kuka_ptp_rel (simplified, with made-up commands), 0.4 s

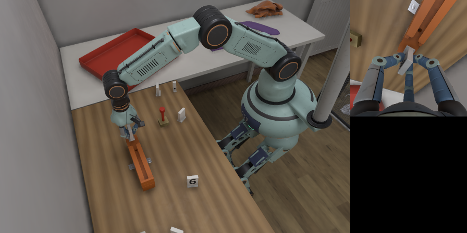R joints 4 39 69 1 62 -4, 594 -40 94, 0 0 -100, 100 0 0, 7, tips 0 -17 147, 7 6 146, -7 6 145. Torso joints 200. Base. Camera 635 603 879, -23 -62 -75, -92 38 -3

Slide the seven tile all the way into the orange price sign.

PTP_REL {A1 -0.31, A2 2.00, A3 -3.34, A4 -0.69, A5 3.41, A6 0.98}
GRIP(0.0)
